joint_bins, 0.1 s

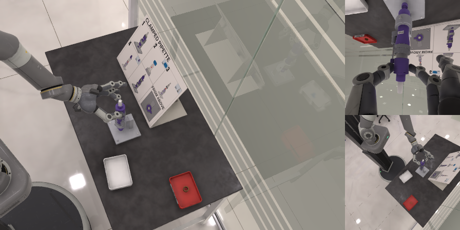R joints -46 39 -26 133 -121 47 71, 589 -17 212, 65 -56 -51, 65 76 -1, 32, tips 0 -32 175, 30 95 176, 0 23 178, -30 95 177. Torso joints 812. Camera 128 -599 1555, 39 27 -88, 72 -69 11

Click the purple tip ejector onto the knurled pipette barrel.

128 127 128 128 128 128 127 28 128 130 127 128 128 128 128 125 126 128 128 128 128
